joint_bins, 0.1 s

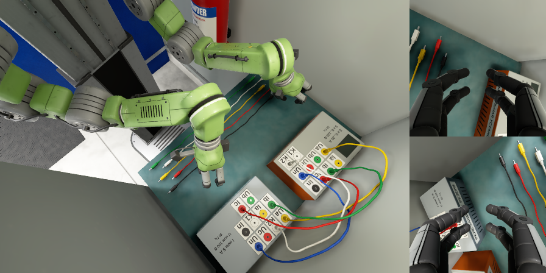R joints -32 -22 87 48 27 -139 -72, 486 -66 176, 26 -33 -91, -79 47 -40, 28, tips 18 -22 146, 18 22 147, -18 22 147, -18 -21 146. L joints 4 -17 55 82 19 -122 -136, 523 324 144, 31 41 -86, 91 15 39, 27, tips 18 22 147, 18 -22 147, -18 -21 146, -18 22 147. Torso joints 743. Base. Camera 542 -99 746, -24 19 -95, 76 65 -6

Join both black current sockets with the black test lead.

127 124 125 132 124 131 123 57 128 128 128 128 128 128 128 128 128 128 128 128 125 124 121 132 114 139 115 55 128 128 128 128 128 128 128 128 128 128 128 128 128 128 128 128
